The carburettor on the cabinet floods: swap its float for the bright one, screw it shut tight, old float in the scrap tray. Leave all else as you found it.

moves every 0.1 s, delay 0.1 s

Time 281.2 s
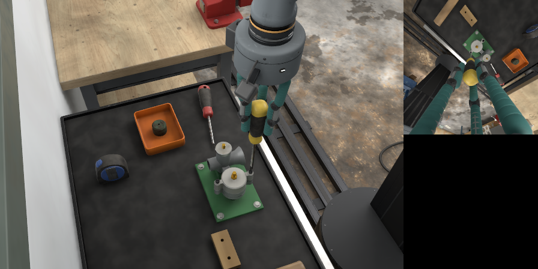C551 R522640372499600500408499461031e580554379

R500500501499441500500
R499500501500442500500e498498502
R499500500500442500500
R499499499500441500500
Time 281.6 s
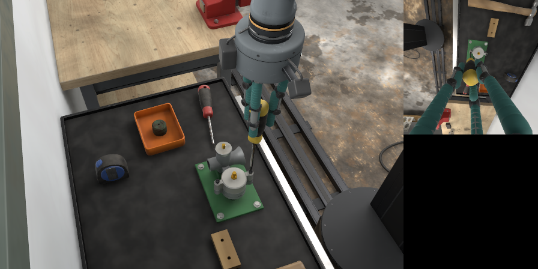C551 R522640372499600499482499402031e579551380

R499499500500441500500
R499500501500442500500
R500500501500442499500
R500500500500442500500
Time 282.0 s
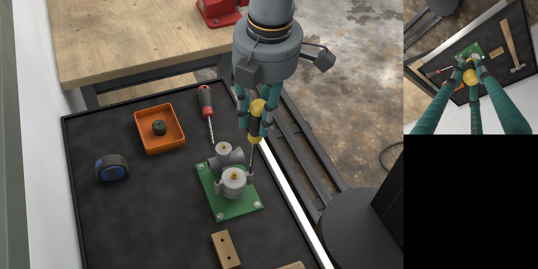C551 R522640372500600499566500425031e578549382

R500500499500442500500
R500500499500441500500
R499499500500442500500e498499501
R500500500500446500500
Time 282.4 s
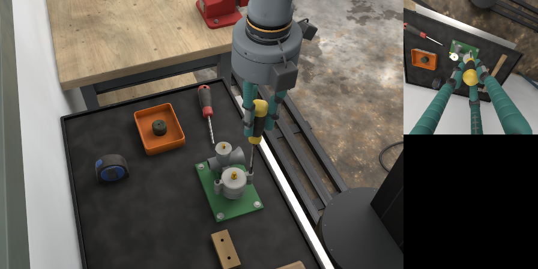C551 R521640372500600499600500503031e577547383

R501504499500467500500
R500507500500492500500
R499505501500523500500
R500502501500547500500
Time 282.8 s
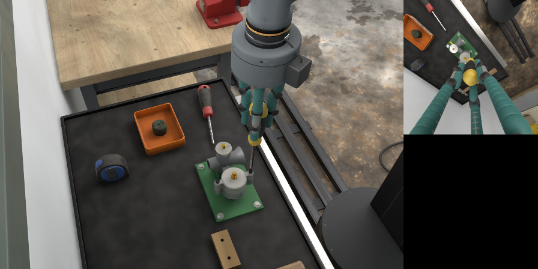C551 R521641372500600499598500518031e576548383

R500502500500557500500
R500502500500559500500
R500502500500559500500
R500502501500559500500
